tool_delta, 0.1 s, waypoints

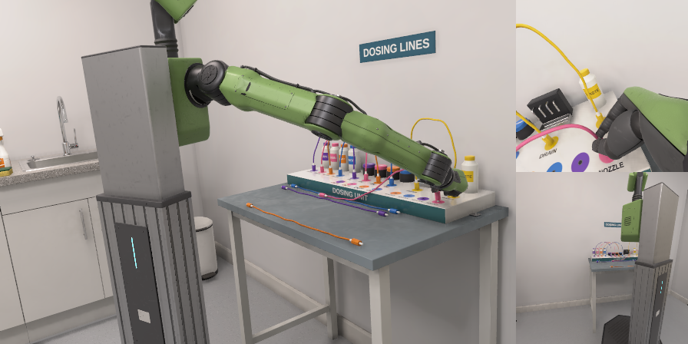R 487 335 1202, -10 58 81, 99 1 11, 0, tips 15 37 125, 16 55 126, 6 44 74, -10 40 66. Base. Camera 1220, -2 19 98, 100 9 0

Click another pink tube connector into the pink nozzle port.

R495500501498500501500t504532486i506469484m500500497r500500497 B500500500
